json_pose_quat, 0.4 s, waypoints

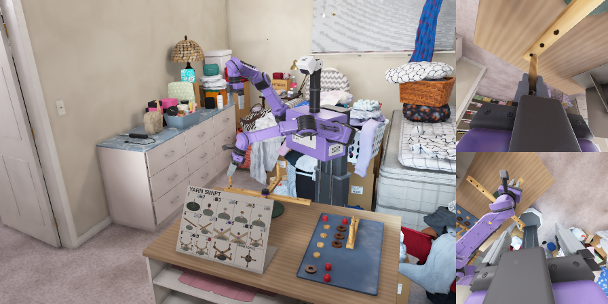R 497 -133 1338, 0 0 -100, 0 -100 0, 94. L 600 -67 988, 39 -20 -90, 46 89 0, 17. Base. Camera 1498 1486 1770, -47 -81 -34, -85 52 -6
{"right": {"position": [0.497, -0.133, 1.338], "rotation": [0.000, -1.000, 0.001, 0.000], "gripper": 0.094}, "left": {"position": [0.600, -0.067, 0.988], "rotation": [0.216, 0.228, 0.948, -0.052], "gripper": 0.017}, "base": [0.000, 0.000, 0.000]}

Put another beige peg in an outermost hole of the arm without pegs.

{"right": {"position": [0.497, -0.132, 1.338]}, "left": {"position": [0.605, -0.075, 0.986], "rotation": [0.216, 0.227, 0.948, -0.052], "gripper": 0.007}, "base": [-0.001, 0.000, 0.000]}
